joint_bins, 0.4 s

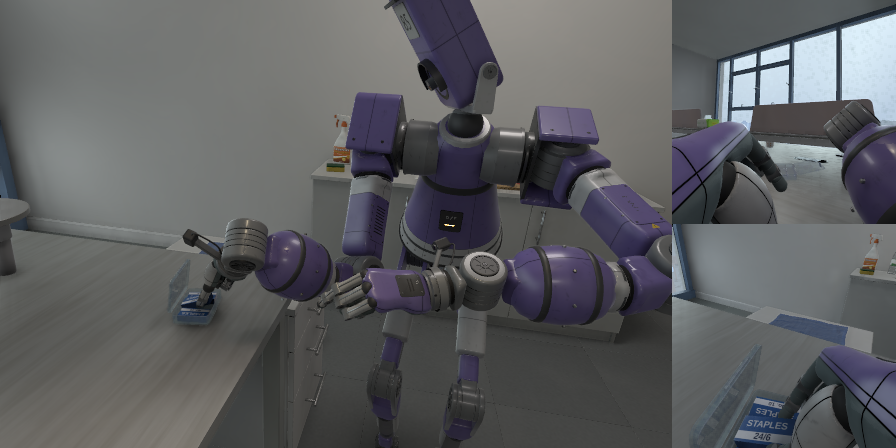R joints 66 -7 28 100 -77 -115 109, 414 -442 34, 13 -47 -87, -95 -30 2, 12, tips 15 28 124, 15 66 125, 7 45 63, -10 42 56. L joints 102 32 -89 111 0 -16 106, 491 -148 123, -1 -80 -60, -74 41 -53, 25, tips 15 -19 125, 15 -75 125, 6 -43 74, -10 -40 66. Torso joints 296. Camera 1025 3 459, -90 -27 -34, -30 95 5

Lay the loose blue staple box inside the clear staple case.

127 128 129 127 129 129 130 29 127 118 130 127 138 130 128 128 128 128 127 128 128 128 128 128 128 128 128 67 128 128 128 128 128 128 128 128 128 128 128 128 128
